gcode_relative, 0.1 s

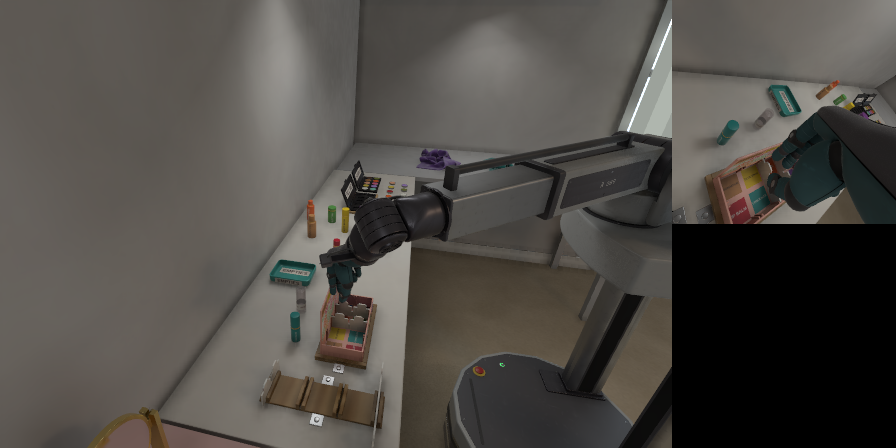R 687 319 939, -1 2 -100, 55 -83 -2, 14, tips 15 33 122, 24 62 123, 6 62 123, -9 31 78, -18 33 70. Base. Camera 602 887 1391, 15 -88 -46, -98 -18 2

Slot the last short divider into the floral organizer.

G91 G1 X11.5 Y9.3 Z1.6 A0.2 B0.0 C4.0 S13.6
